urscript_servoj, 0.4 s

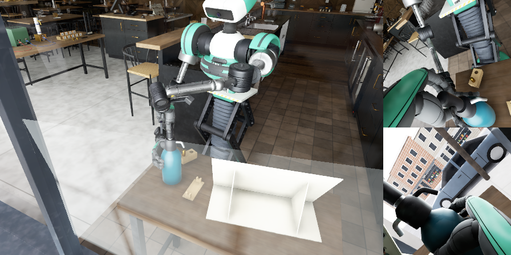R joints 20 11 -42 65 -21 22 131, 520 77 126, 10 99 0, 99 -10 0, 86, tips 15 -9 124, 21 91 125, 4 92 125, -13 91 122, -28 91 109. L joints 87 12 -86 40 119 -104 -110, 518 79 276, -2 1 -100, 79 62 -1, 21, tips 16 -28 124, 24 -64 126, 5 -64 125, -10 -43 56, -22 -42 51. Torso joints 375. Base. Camera 1123 704 802, -66 -55 -52, -65 76 2
servoj([0.3489, 0.1993, -0.7300, 1.1387, -0.3735, 0.3846, 2.2821]) # right
rq_move(27) # right
set_thumb([0.015, -0.009, 0.124]) # right
set_index([0.021, 0.091, 0.125]) # right
set_middle([0.004, 0.092, 0.125]) # right
set_ring([-0.013, 0.091, 0.122]) # right
set_little([-0.028, 0.091, 0.109]) # right
servoj([1.5184, 0.2149, -1.4977, 0.6914, 2.0810, -1.8235, -1.9226]) # left
rq_move(200) # left
set_thumb([0.016, -0.028, 0.124]) # left
set_index([0.024, -0.064, 0.126]) # left
set_middle([0.005, -0.064, 0.125]) # left
set_ring([-0.010, -0.043, 0.056]) # left
set_little([-0.022, -0.042, 0.051]) # left
set_torso([0.375])
set_base([0.000, 0.000, 0.0000])

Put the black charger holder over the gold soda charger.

servoj([0.3511, 0.2015, -0.7334, 1.1382, -0.3726, 0.3842, 2.2875]) # right
rq_move(66) # right
set_thumb([0.016, 0.003, 0.127]) # right
set_index([0.021, 0.082, 0.126]) # right
set_middle([0.004, 0.088, 0.125]) # right
set_ring([-0.013, 0.089, 0.122]) # right
set_little([-0.028, 0.090, 0.109]) # right
servoj([1.5245, 0.1730, -1.5064, 0.6384, 2.0601, -1.8672, -1.9825]) # left
rq_move(239) # left
set_thumb([0.016, -0.047, 0.118]) # left
set_index([0.022, -0.053, 0.123]) # left
set_middle([0.006, -0.057, 0.122]) # left
set_base([0.000, 0.000, 0.0003])
